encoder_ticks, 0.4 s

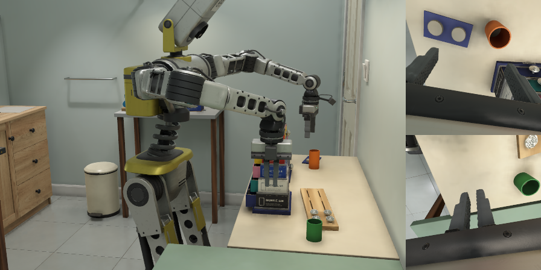R joints 96 48 -110 108 89 -73 -41, 421 -200 144, 0 1 -100, 98 19 0, 11. L joints 105 77 -122 85 95 -73 5, 411 499 141, 0 0 -100, -1 -100 0, 101. Torso joints 466. Base. Camera 733 -1475 577, -37 90 -22, 93 37 -2
3137,2591,793,3274,3061,1216,1576,11,3240,2921,664,3009,3131,1213,2108,101,466,0,0,2048

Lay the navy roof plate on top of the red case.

3137,2592,793,3276,3059,1217,1578,11,3132,2909,661,2854,3188,1304,1931,101,466,0,0,2048
